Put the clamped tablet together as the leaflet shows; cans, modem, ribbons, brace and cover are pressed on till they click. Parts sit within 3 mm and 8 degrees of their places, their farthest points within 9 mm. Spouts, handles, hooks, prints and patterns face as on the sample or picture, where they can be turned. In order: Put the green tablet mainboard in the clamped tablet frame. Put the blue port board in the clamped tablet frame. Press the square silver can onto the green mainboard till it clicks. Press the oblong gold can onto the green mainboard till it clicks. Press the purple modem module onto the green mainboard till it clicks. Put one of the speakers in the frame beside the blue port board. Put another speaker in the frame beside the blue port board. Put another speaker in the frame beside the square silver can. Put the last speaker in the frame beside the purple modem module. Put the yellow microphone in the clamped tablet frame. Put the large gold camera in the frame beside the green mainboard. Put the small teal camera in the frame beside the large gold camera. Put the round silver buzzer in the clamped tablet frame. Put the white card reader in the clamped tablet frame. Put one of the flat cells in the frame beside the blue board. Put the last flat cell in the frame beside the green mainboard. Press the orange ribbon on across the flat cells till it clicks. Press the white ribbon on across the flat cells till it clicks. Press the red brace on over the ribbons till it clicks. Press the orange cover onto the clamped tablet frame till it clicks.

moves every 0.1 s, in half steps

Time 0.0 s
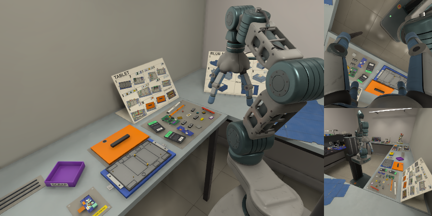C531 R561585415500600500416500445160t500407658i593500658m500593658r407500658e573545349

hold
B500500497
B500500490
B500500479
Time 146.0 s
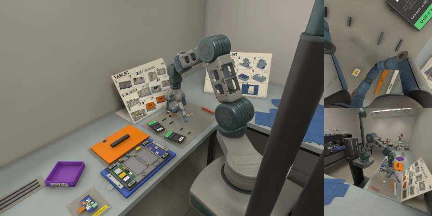C531 R513652487500600501460499592160t500374636i509500644m500625637r491500644e548548437

R456500399498490500500
R454500401498488500500
R456500399498488500500
R456500399498488500500
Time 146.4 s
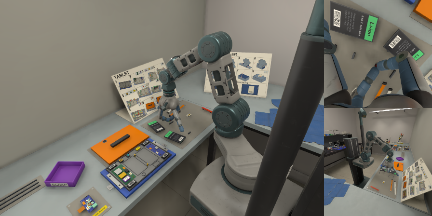C531 R503652466500600500453500588160t500374636i509500644m500625637r491500644e546544426

R456500399498488500500
R454500399500490500500
R456500399500490500500e491494466
R456498399498488500500
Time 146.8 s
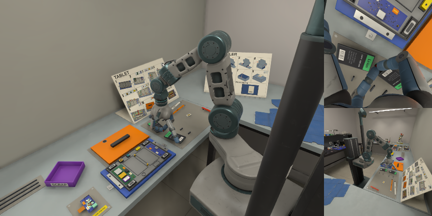C531 R493652444500600501446499584160t500374636i509500644m500625637r491500644e544542417

R458500402498488500500
R454500401498488500500
R454500399498488500500
R456500399498488500500
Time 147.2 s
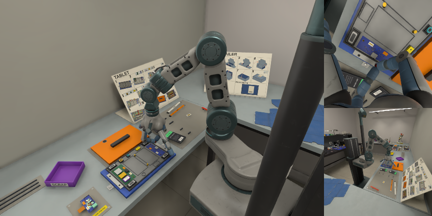C531 R484652423500600500439500579160t500374636i509500644m500625637r491500644e539541411

R456500399500490500500
R460500398500490502500
R466500399500488502500
R480500401498488500500
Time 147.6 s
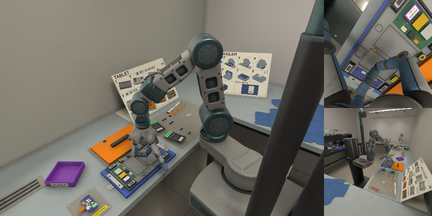C531 R476652402500600501433499574160t500374636i509500644m500625637r491500644e532541404

R489504407498488500500
R497508422498488500500
R501512443500490500500
R501516470500492500500
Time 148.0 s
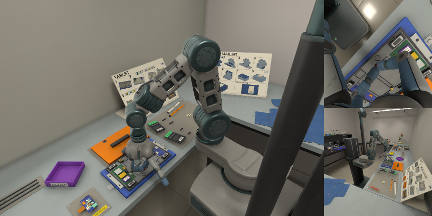C531 R474653386500600500428500569160t500374636i509500644m500625637r491500644e528541398

R500516490
R500510500498496502500
hold
R500498500500500500500
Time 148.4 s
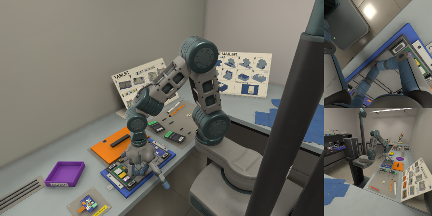C531 R474656384500600500425500566160t500374636i509500644m500625637r491500644e526542397

hold
R500500500
hold
R500504500i495500496r506500496
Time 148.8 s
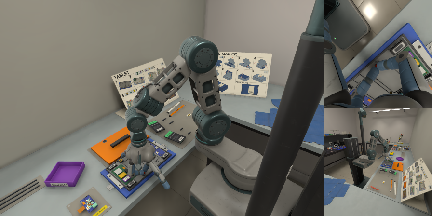C531 R475656384500600500425500566160t500374636i509500644m500625637r491500644e526542397

R498508500
R500508500
R500506500
hold
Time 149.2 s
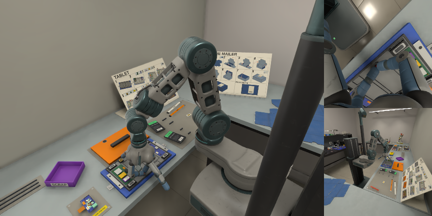C531 R474657384500600500425500567160t500374636i509500643m500625637r491500644e525542396

hold
R502502500
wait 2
Ri501500500r499500500
hold
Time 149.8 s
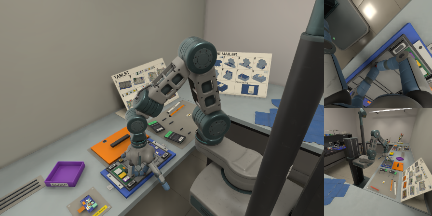C531 R474657384500600500425500566160t500374636i509500643m500625637r491500644e525542397

R502502500i503500502r498500501
Rr497500502
hold
Ri503500502r497500502
Rr497500502
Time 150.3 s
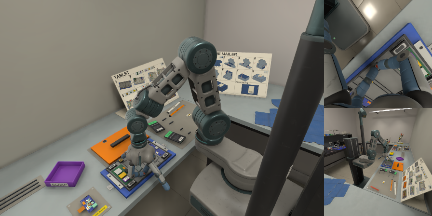C531 R475657384500600500425500566160t500374636i513500645m500625637r487500646e525542396

Ri503500502
Ri503500502r497500502
Rr497500502
Ri503500502
Ri503500502r497500502
Ri505500503r495500503
R500494500
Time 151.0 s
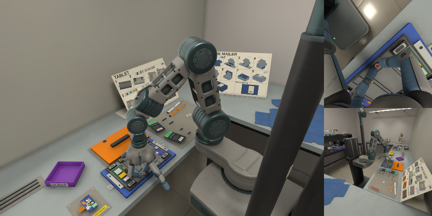C531 R475657384500600500425500566160t500374636i517500648m500625637r484500648e525542397

R500488500i505500502r495500503
R500478500i505500502r495500502
R500470500i505500502r495500502
R500470500i505500502r495500502
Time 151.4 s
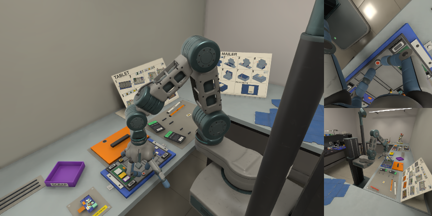C531 R475653384500600500425500566160t500374636i523500651m500625637r478500651e528541397

R500478500i505500502r495500502
R500488500i505500502r495500502
Ri505500502r495500502
Ri505500502r495500502
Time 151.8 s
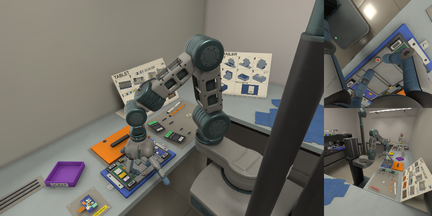C531 R475650384500600500425500566160t500374636i528500653m500625637r473500653e530541398

Ri505500502r495500502
R500500502t500522515i536500508m500471518r463500507
R500500510500496500500t500545522i593500484m500457521r406500483
R498500522500490500500t500539517
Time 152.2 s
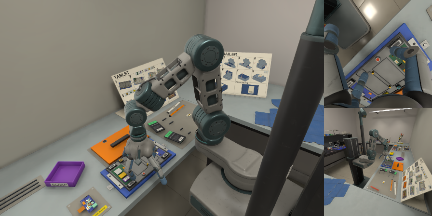C531 R475650385500600500425500566160t500397651i569500662m500603651r431500661e530541398

R499500540500482500500t500526506m500475506
R501500557500476500500t500515501m500484501
R503498578500472500500t500513500m500487500
R509498593500472500500t500513500m500487500
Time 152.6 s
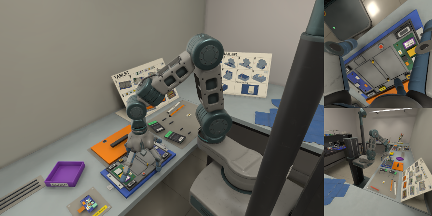C531 R475650396500600500415500552129t500427657i623500639m500575657r376500638e532541402

R528500598500472500500t500513500m500487500
R547502597500472500500t500513500m500487500
R555500594500472500500t500513500m500487500
R553500594502472500500t500512500m500488500
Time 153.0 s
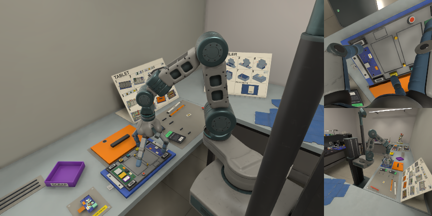C531 R482650414500600499407500536101t500442657i624500638m500561657r376500638e540541409

R553500596502472500500t500512500m500488500
R553500596500472500500t500512500m500488500
R553500594500472500500t500511500m500488500
R553500594502470500500t500511500m500488500
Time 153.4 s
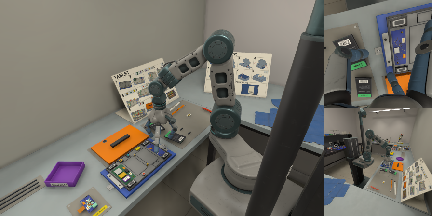C531 R494650437500600499401500513067t500459657i624500638m500545657r376500638e547541415

R555500594502470500500t500511500m500488500
R555498596502472498500t500511500m500488500
R553500596500472498500t500511500m500488500
R553500594500472500500t500511500m500488500
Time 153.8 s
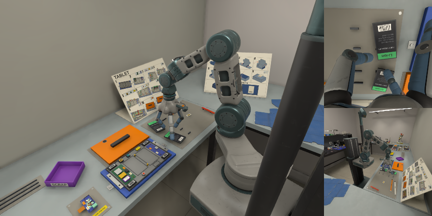C531 R506650457500600499400500492038t500473657i624500638m500531657r376500638e552542422

R553500596502472500500m500488500
R553500594502472500500t500505500m500493500
R553500594502472500500t500503500m500495500
R555500592502472500500t500504498m500494497r501500501e521520546
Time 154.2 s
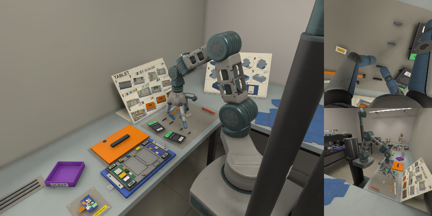C531 R516650475500600499403500474020t500481657i624500638m500521658r376500638e556545431

R561500581502472500500t500514493i497500502m500479489r505500504e526520541
R564502565502472500500t500504498i499500500m500493497r501500501e529514531
R559504548502472498500t500509496i497500503m500485492r504500504
R547508532502472498500t500492504i502500498m500510505r497500498
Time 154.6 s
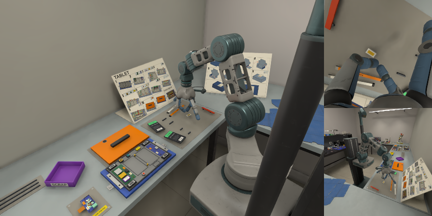C531 R530650492500600500412500452000t500490653i622500640m500507652r378500640e561548438

R529512519500478500500t500501500i499500501m500498500r501500501
R515512509500486500500t500493504i502500498m500510506r497500497
R504508503m500507504r498500498
hold
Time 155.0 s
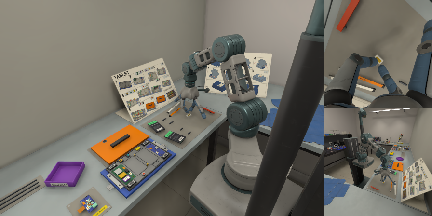C531 R534652494500600500418500442010t500484657i623500639m500514656r377500639e563549440

hold
hold
R498512500
R498524498
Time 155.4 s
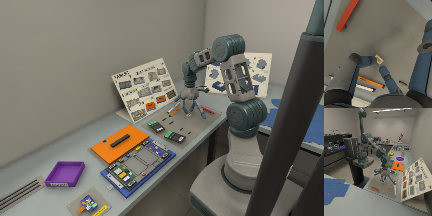C531 R534653494500600500418500442015t500483658i624500638m500517657r376500638e562550440

R500526500
R500516500
R500508500
hold
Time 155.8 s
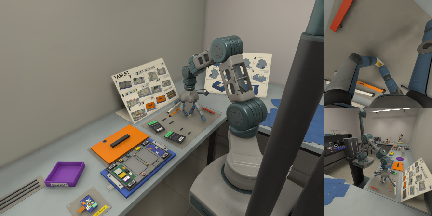C531 R534657494500600500418500442015t500483658i624500638m500517657r376500638e562551442

hold
hold
Rt500506500m500495500
hold
Rt500506500m500495500
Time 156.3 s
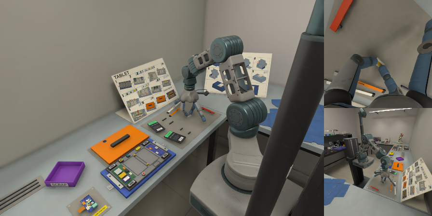C531 R534657494500600500418500442008t500487658i624500638m500515658r376500638e562551442

Rt500502499m500499499
Rt500504498i498500502m500494497r502500502
Rt500506496i493500506m500491495r507500506
hold
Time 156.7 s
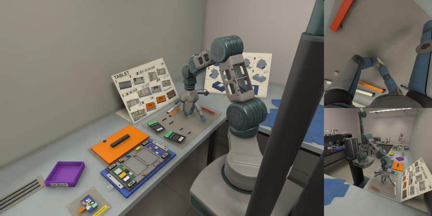C531 R534657494500600500418500442008t500487658i620500641m500515658r380500641e562551442

Ri493500505r507500505
Ri493500505r507500505
Ri493500505r507500505
Ri493500505r507500505
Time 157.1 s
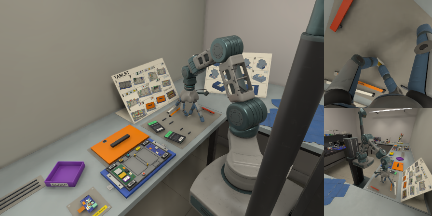C531 R534657494500600500418500442008t500487658i612500647m500515658r388500647e562551442

R500500500i493500505r507500505
R500492500i493500504r507500504
R498480498i494500504r506500503
R489466492
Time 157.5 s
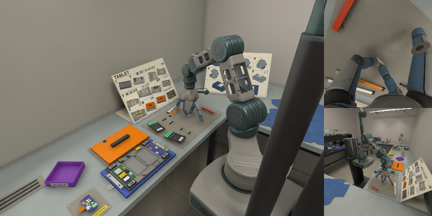C531 R534654494500600500418500442008t500487658i604500653m500515658r396500652e562550441

R477458482500498500500
R456466462500496500500
R439478443500494500500
R436490424500494500500
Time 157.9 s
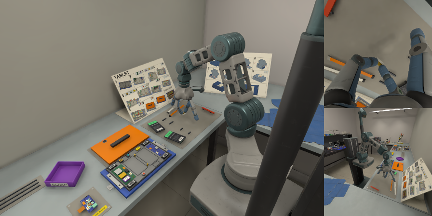C531 R524648485500600500420500440008t500487658i603500654m500515658r397500653e560547435

R442496411500494500500i501500499r501500501
R449500404500494500500
R449500402498494500500
R449500402498494500500i499500501
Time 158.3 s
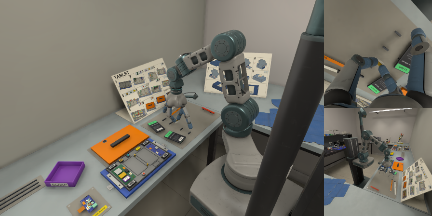C531 R512648464500600500423500437008t500487658i604500653m500515658r398500654e557543425

R451500405498494500500
R451500405498494500500
R451500403498494500500i501500499
R449500402
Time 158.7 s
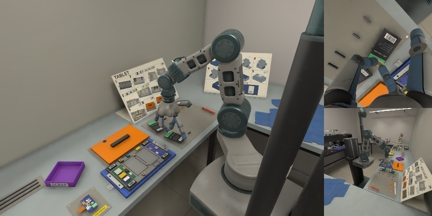C531 R502648444500600500425501434008t500487657i603500653m500515658r398500654e555541418

R449500404500494500500
R451500405500494500500i499500500
R451500405498494502500
R458500402498494502500
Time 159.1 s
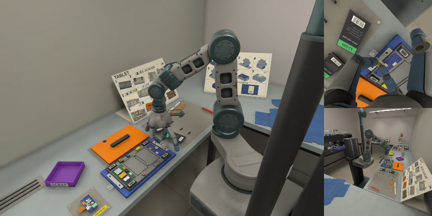C531 R493648426500600501427501431008t500487657i603500653m500515658r398500654e550541412

R464500401498494500500
R478502401500494500500
R489506409500494500500
R496508424498494500500
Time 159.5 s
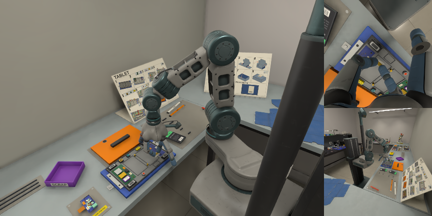C531 R487649404500600501431501428008t500487657i602500653m500515658r398500654e545540408

R499512443498494500500
R501514468
R502516488498496500500
hold
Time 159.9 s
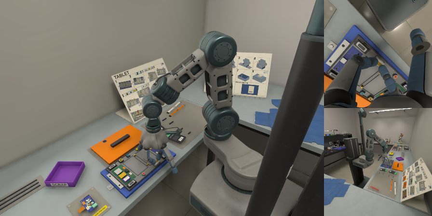C531 R487651398500600500433500426008t500487657i602500653m500515658r398500654e542540406

R500504502
hold
hold
R500504502
R500508500500502500500
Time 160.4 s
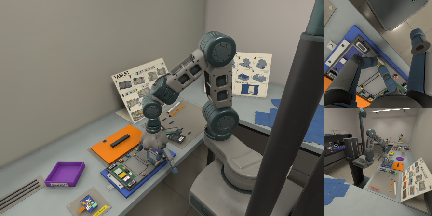C531 R487652398500600500433500426008t500487657i602500653m500515658r398500654e542540406

R500508500
R500506500
hold
hold
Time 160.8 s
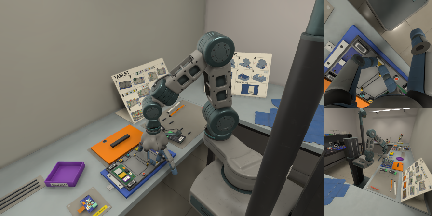C531 R487653398500600500433500426008t500487657i602500653m500515658r398500654e541541405

hold
Rt500504498i505500497m500494497r494500497
Rt500499499i513500492m500498498r485500491
Rt500497500i519500487m500501500r482500487
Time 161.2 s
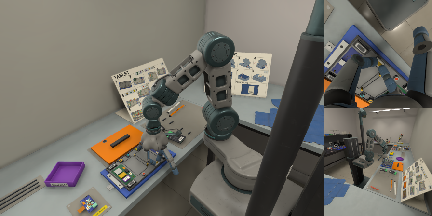C531 R487653398500600500433500426009t500487657i611500648m500515657r388500648e541541406

Rt500496500i516500488m500502500r484500488
Ri510500492r492500493
Rt500499500r495500496
Rm500502500
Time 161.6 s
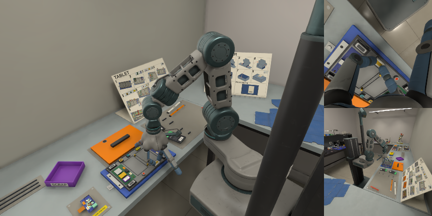C531 R487653398500600500433500426013t500483657i624500638m500516657r377500639e541541406

hold
R500496500
R500490500m500500501
R500484500m500499500
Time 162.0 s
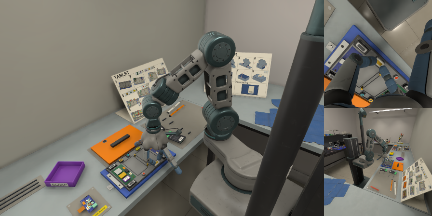C531 R487652398500600500433500426014t500484657i624500638m500517658r376500638e542540406

R500484500
R500490500
hold
hold
R501496508t500494500m500506500
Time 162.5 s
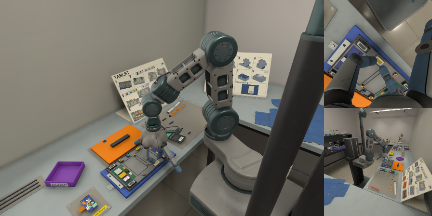C531 R487650398500600500433500426014t500484657i624500638m500517657r376500638e543540406

R503492517500498500500t500486500m500514500
R509492532500496500500
R512494547500494500500m500508500
R518496564500494500500
